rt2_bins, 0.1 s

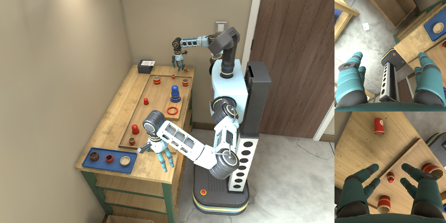R 356 -629 98, 0 0 -100, -61 79 0, 47, tips 18 -31 132, 19 32 131, -19 31 131, -19 -32 132. L 363 430 311, 0 0 -100, 67 -74 0, 112, tips 19 66 131, 19 -66 131, -19 -66 131, -19 66 131. Base. Camera 210 1017 1139, 12 -72 -68, -99 -10 -7

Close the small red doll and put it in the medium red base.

0 124 122 126 128 128 130 149 128 128 128 128 128 128 128 128 128 128 128 128 128 128 128 128 128 128 0 128 128 128 128 128 128 128 128 128 128 128 128 128 128 128
